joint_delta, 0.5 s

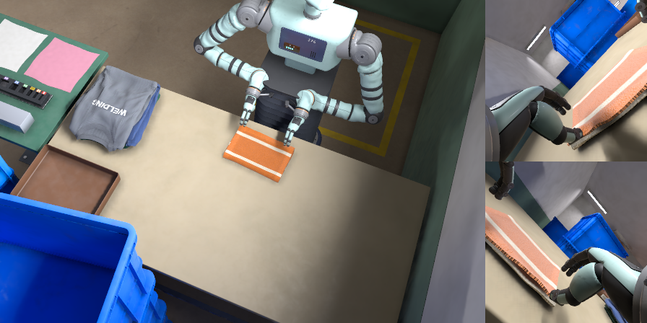R joints 13 44 -76 130 -22 -100 120, 309 -135 855, 54 0 -84, 84 0 54, 37, tips 13 14 105, 18 64 105, 3 65 105. L joints 17 31 -76 123 -17 -105 117, 329 69 856, 54 0 -84, -84 0 -54, 37, tips 13 -14 104, 18 -64 105, 3 -65 105. Torso joints 302. Base. Camera 1431 209 2671, -45 -14 -88, -37 93 5

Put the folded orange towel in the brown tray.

R490502543584625451433499t500500499i500500500m500500500 L474490551580604452423499t500500500i500500500m500500500 B500500500
